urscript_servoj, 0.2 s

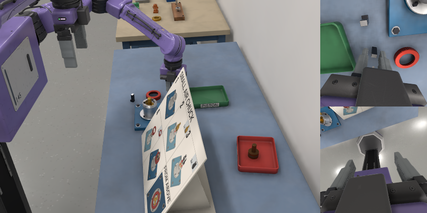R joints 153 37 72 107 101 122 -157, 342 -107 422, 0 0 -100, 0 -100 0, 94. L joints 104 48 53 85 -55 -76 -48, 558 311 29, 0 0 -100, -98 18 0, 27. Torso joints 774. Base. Camera 632 -935 835, -9 82 -57, 100 7 -5
servoj([2.6689, 0.6444, 1.2587, 1.8607, 1.7554, 2.1341, -2.7318]) # right
rq_move(0) # right
servoj([1.8118, 0.8302, 0.9267, 1.4751, -0.9678, -1.3346, -0.8394]) # left
rq_move(181) # left
set_torso([0.774])
set_base([0.000, 0.000, 0.0000])

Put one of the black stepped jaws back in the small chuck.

servoj([1.8111, 0.8293, 0.9270, 1.4733, -0.9668, -1.3348, -0.8403]) # left
rq_move(255) # left
set_base([0.000, 0.000, 0.0002])
